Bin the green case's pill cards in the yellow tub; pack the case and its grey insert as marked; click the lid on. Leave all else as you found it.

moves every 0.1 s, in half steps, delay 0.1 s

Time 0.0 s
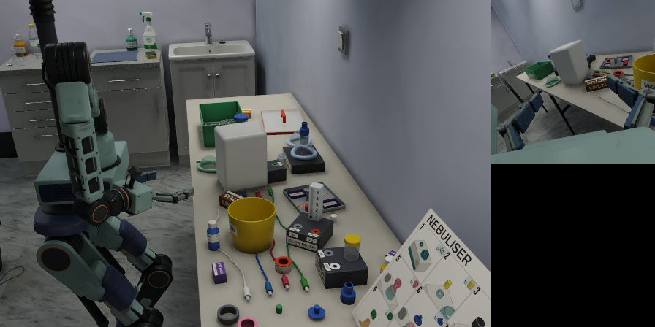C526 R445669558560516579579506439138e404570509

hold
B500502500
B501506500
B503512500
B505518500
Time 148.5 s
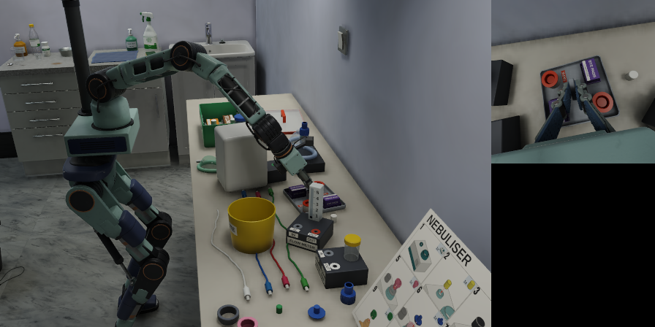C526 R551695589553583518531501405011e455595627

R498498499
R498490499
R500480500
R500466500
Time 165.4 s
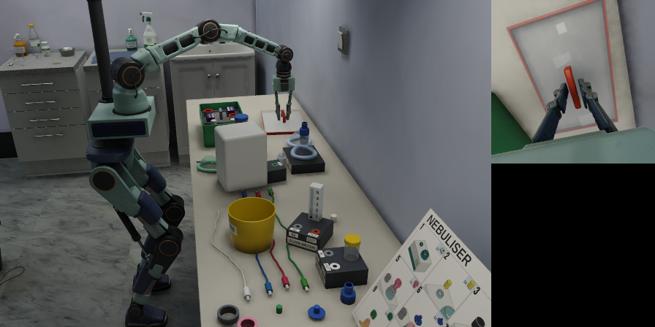C526 R539697767499600501600501504021e461596741

hold
R500498500
R500490500
R500478500
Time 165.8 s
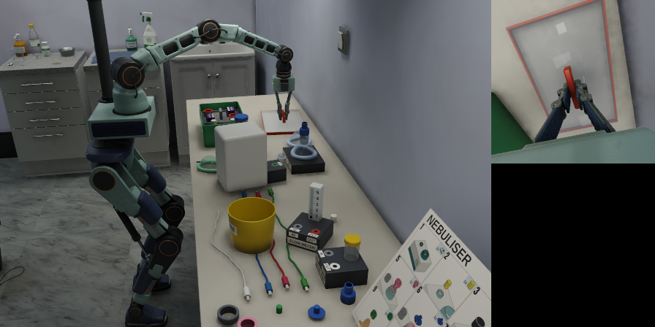C526 R539697767499600501600501504012e461596741

R500464500
R500456500
R500460500
R500468500
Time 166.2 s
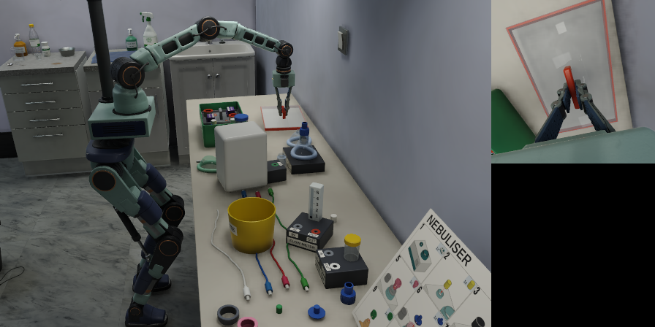C526 R539691767499600501600501504012e460593741

R500484500
hold
hold
hold
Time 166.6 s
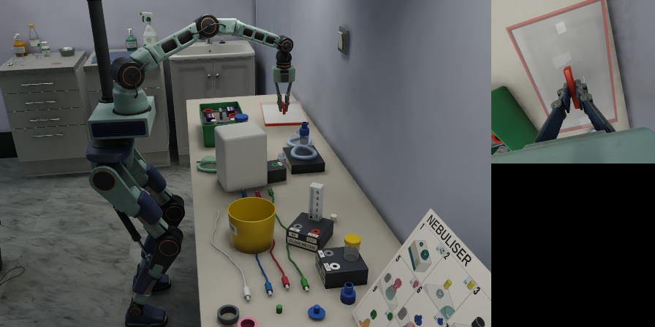C526 R539687767499600500600501504012e460592741

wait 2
R490482494
R476462488
R459440481501498498500
R445430475500496500500
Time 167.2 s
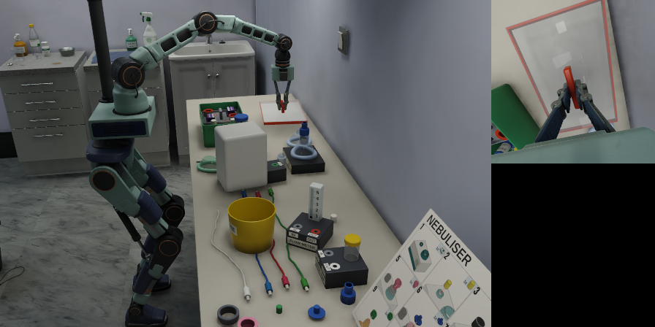C526 R537683766499600501600500504012e457586740

R432426469499496502500
R425428465499496502500
R417438462499496502500
R410450458499496502500
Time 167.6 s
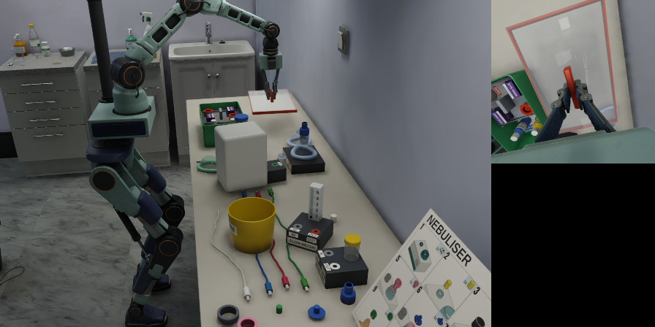C526 R523668760501600501600499507012e444566736

R405468457499496502500
R402482455500496503500
R400494455500496503500
R402502455499496502500
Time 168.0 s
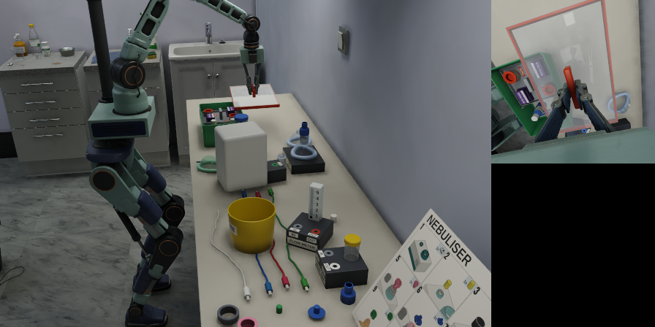C526 R503661750501600501600499510012e427550728

R405510457
R407516458499498502500
R422520463
R438520471500498503500
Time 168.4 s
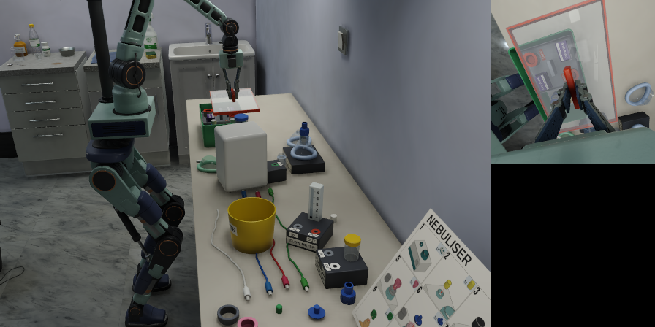C526 R481663741501600501599499512012e413541719

R460520482
R476516491499498502500
R488510495
hold
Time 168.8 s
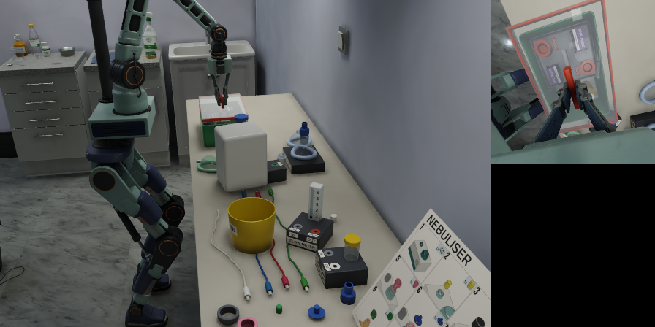C526 R472668736500600501599500514012e409539715

hold
hold
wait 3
R502504501
R502510501499498502500
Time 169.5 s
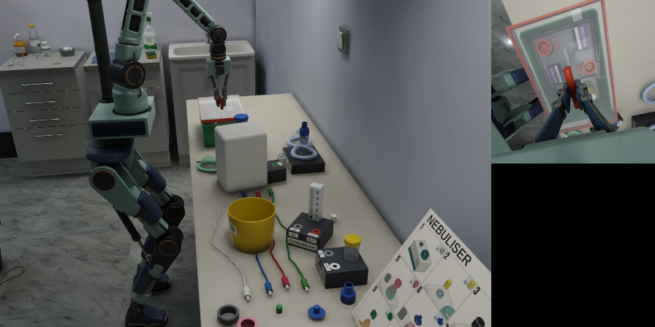C526 R471668736500600501599500514012e409539716

R502520501
R500526500
R500522500
R500514500
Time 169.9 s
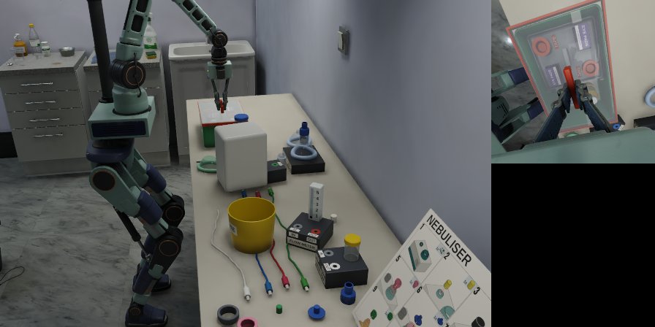C526 R471673736499600500599501515012e412540718

R500506500
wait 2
R500510500
R501518498
R501526498
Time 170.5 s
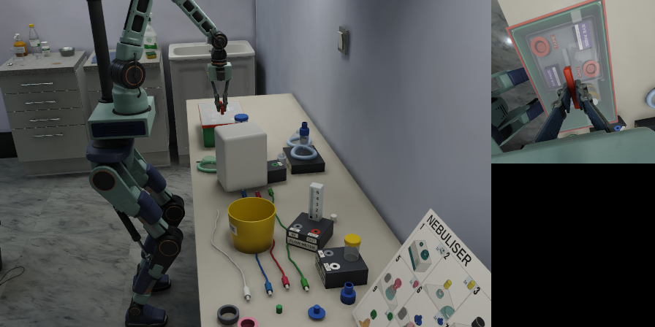C526 R471674736499600501599501515012e413541719

R503532500
R503536500
R503540500
R503542500
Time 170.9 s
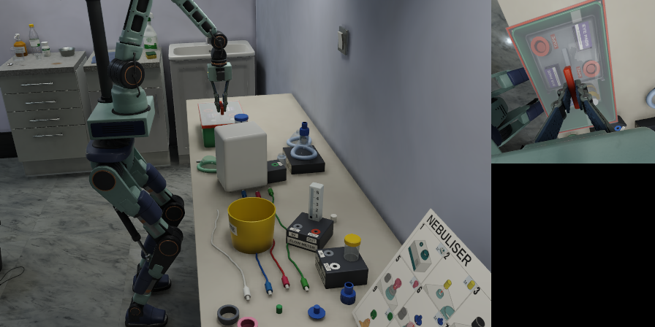C526 R471674736499600501599501515012e414541719

hold
R506502502
hold
hold
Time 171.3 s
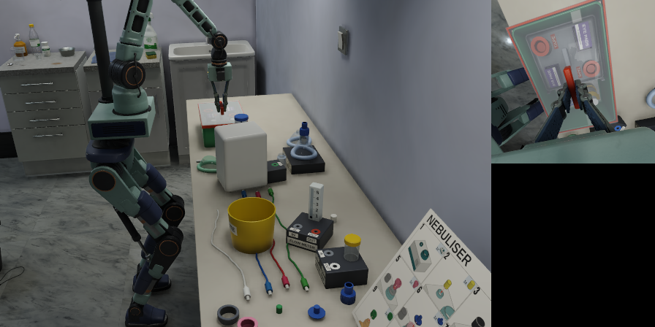C526 R472674736499600501599501515012e413541719

hold
hold
hold
hold
R503500500
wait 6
R503502500500500500518
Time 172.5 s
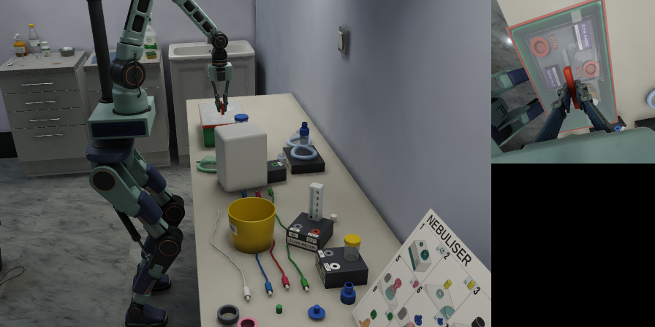C526 R472674736499600501599501514012e414541719

R503500500500500500540
R500484500500500500540
R497460500500500500540
R488436495502500501540
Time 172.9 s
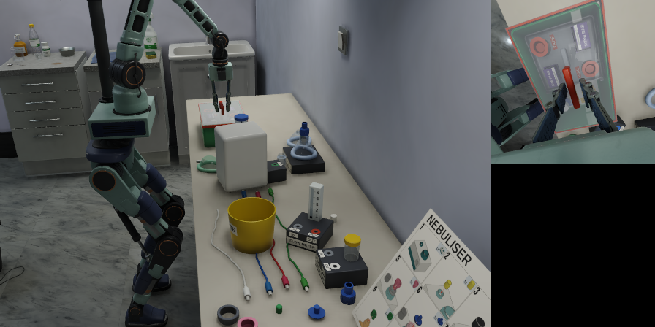C526 R472673736499600501599501514039e413541719

R478426489504500501537
R468432486507500501500
R462444483507500501500
R469462487506500502500
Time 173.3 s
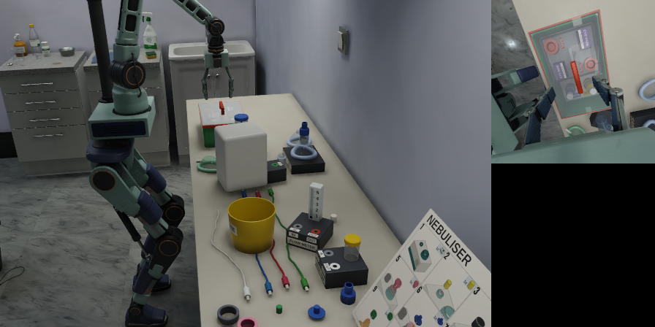C526 R468658735499600504599500514090e402536708

R479474490
R491488495
hold
hold
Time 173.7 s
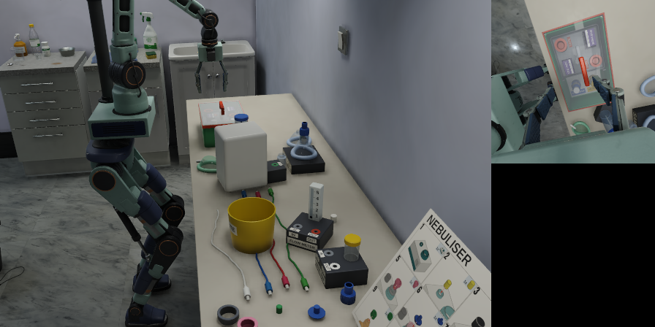C526 R463652732498600507599501514090e394535701

hold
hold
hold
hold
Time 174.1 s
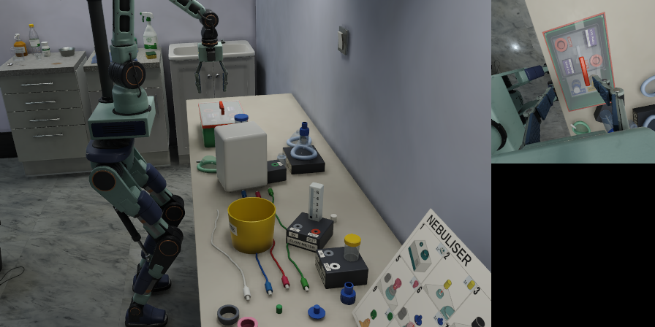C526 R463652732498600507599501514090e395535702

hold
hold
hold
hold
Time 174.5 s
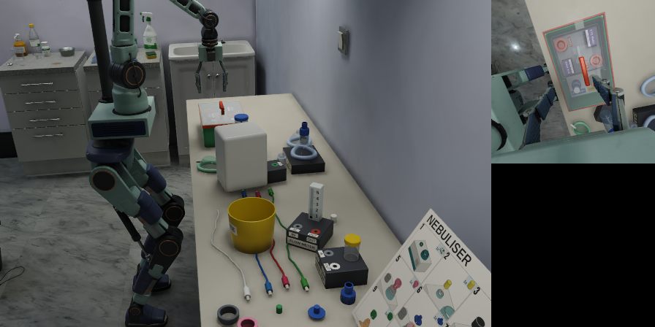C526 R463652732498600507599501514090e395535702

hold
hold
hold
hold
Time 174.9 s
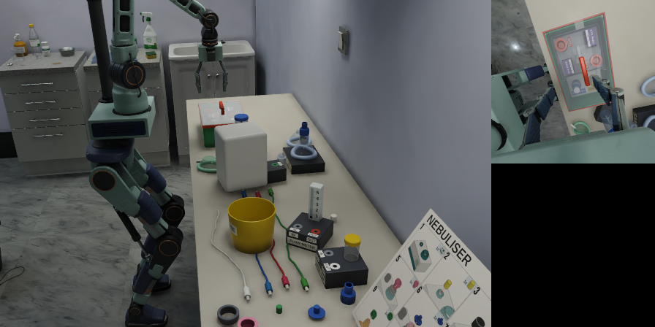C526 R463652732498600507599501514090e395535702

done
